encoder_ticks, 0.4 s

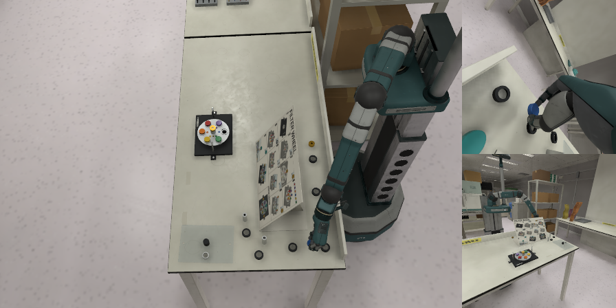R joints -59 74 74 -9 -30, 414 587 961, 33 -4 -94, 13 99 1, 12, tips 15 28 124, 15 66 125, 7 44 66. Torso joints 899. Base. Camera 649 1154 2565, 3 -52 -85, -100 4 -6
1374,2888,2886,1947,1707,12,15,28,124,15,66,125,7,44,66,899,0,0,2048

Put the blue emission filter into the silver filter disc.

1395,2776,2887,2069,1706,0,16,37,121,16,57,123,7,44,63,899,0,0,2048
